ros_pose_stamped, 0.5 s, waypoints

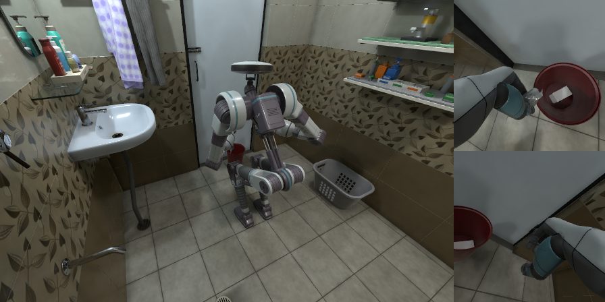R 547 -377 426, 5 -17 -98, 98 -16 8, 40, tips 21 28 153, 30 89 155, 6 88 154. L 595 -86 320, -28 -31 -91, -70 -58 41, 0, tips 20 -48 154, 24 -69 155, 9 -56 79. Base. Camera -782 667 1417, 72 -36 -59, -45 -90 1
right_pose: {position: {x: 0.5471, y: -0.3767, z: 0.4263}, orientation: {x: 0.760, y: 0.644, z: -0.036, w: 0.082}}
right_gripper: {position: 0.0402}
right_thumb: {thumb_x: 0.0211, thumb_y: 0.0279, thumb_z: 0.1533}
right_index: {index_x: 0.0304, index_y: 0.0886, index_z: 0.1546}
right_middle: {middle_x: 0.0062, middle_y: 0.0884, middle_z: 0.1541}
left_pose: {position: {x: 0.5950, y: -0.0864, z: 0.3195}, orientation: {x: 0.886, y: -0.412, z: -0.061, w: 0.206}}
left_gripper: {position: 0.0000}
left_thumb: {thumb_x: 0.0205, thumb_y: -0.0484, thumb_z: 0.1535}
left_index: {index_x: 0.0244, index_y: -0.0691, index_z: 0.1554}
left_middle: {middle_x: 0.0089, middle_y: -0.0559, middle_z: 0.0788}
base: {forward: 0.0000, left: 0.0000, turn_left: 0.000}

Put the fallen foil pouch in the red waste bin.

right_pose: {position: {x: 0.5470, y: -0.3766, z: 0.4262}, orientation: {x: 0.760, y: 0.644, z: -0.035, w: 0.082}}
right_thumb: {thumb_x: 0.0212, thumb_y: 0.0277, thumb_z: 0.1534}
left_pose: {position: {x: 0.6415, y: -0.1840, z: 0.2844}, orientation: {x: 0.857, y: -0.463, z: -0.054, w: 0.222}}
left_thumb: {thumb_x: 0.0222, thumb_y: -0.0583, thumb_z: 0.1505}
left_index: {index_x: 0.0261, index_y: -0.0593, index_z: 0.1524}
left_middle: {middle_x: 0.0089, middle_y: -0.0559, middle_z: 0.0787}
base: {forward: 0.0009, left: -0.0001, turn_left: 0.000}
